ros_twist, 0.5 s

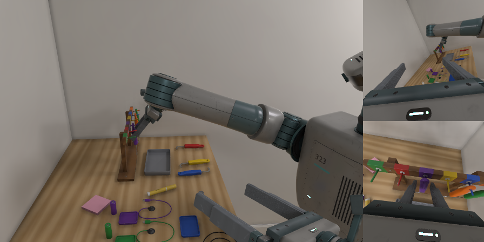R 456 -746 945, 57 -22 -79, -36 -93 0, 46. L 490 22 1172, 21 -97 -7, -94 -19 -29, 128. Base. Camera 744 345 1495, -40 -83 -40, -90 43 1

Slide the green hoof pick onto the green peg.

right_twist: {linear: {x: -0.046, y: 0.016, z: 0.011}, angular: {x: 0.00, y: 0.00, z: 0.00}}
right_gripper: {position: 0.046}
left_twist: {linear: {x: 0.000, y: 0.000, z: 0.000}, angular: {x: 0.00, y: 0.00, z: 0.00}}
left_gripper: {position: 0.128}
cmd_vel: {linear: {x: 0.000, y: 0.000}, angular: {z: 0.000}}
